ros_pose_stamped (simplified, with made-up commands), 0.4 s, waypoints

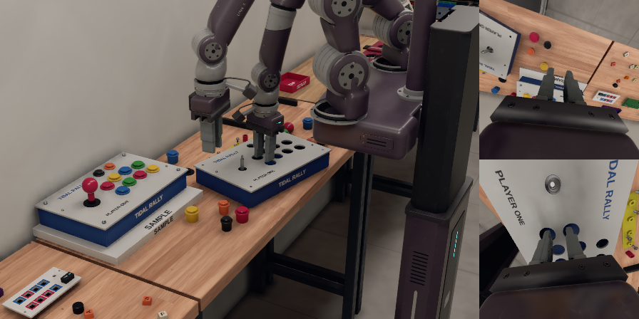R 312 80 76, 1 0 -100, 97 -22 1, 28. L 268 406 249, 0 0 -100, -11 99 0, 22. Base. Camera -485 1558 893, 46 -77 -44, -86 -51 -1
right_pose: {position: {x: 0.3123, y: 0.0801, z: 0.0756}, orientation: {x: 0.783, y: 0.623, z: 0.005, w: 0.005}}
right_gripper: {position: 0.0283}
left_pose: {position: {x: 0.2677, y: 0.4060, z: 0.2488}, orientation: {x: -0.056, y: 0.998, z: -0.001, w: 0.001}}
left_gripper: {position: 0.0220}
base: {forward: 0.0000, left: 0.0000, turn_left: 0.000}

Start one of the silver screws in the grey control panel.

right_pose: {position: {x: 0.3065, y: 0.0259, z: 0.1392}, orientation: {x: 0.644, y: 0.765, z: 0.002, w: 0.003}}
left_pose: {position: {x: 0.3365, y: 0.3025, z: 0.2295}, orientation: {x: -0.274, y: 0.962, z: 0.000, w: 0.000}}
base: {forward: 0.0001, left: 0.0000, turn_left: 0.000}
